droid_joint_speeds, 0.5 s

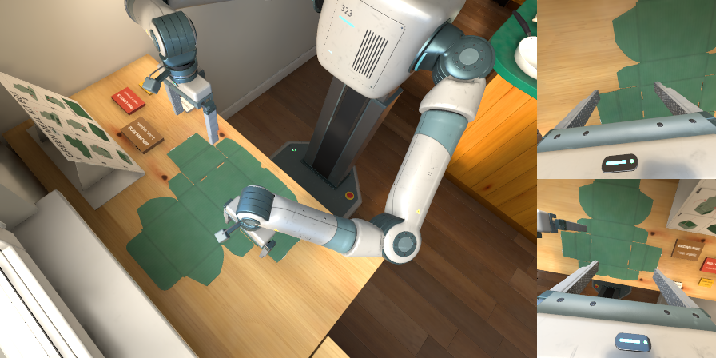R joints 80 39 -65 114 91 -106 73, 549 -174 300, 0 7 -100, 0 -100 -7, 128. L joints 57 22 -60 93 62 -102 59, 622 93 100, 0 -7 -100, 0 -100 7, 128. Torso joints 775. Base. Camera 832 271 983, -39 -26 -88, -68 73 9

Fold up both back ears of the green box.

[-0.20, 0.08, -0.26, -0.14, -0.30, 0.33, -0.24, 0.21, -0.06, -0.01, -0.03, -0.06, -0.06, 0.08, -0.04, 0.19, -0.002, 0.000, 0.000, 0.000]
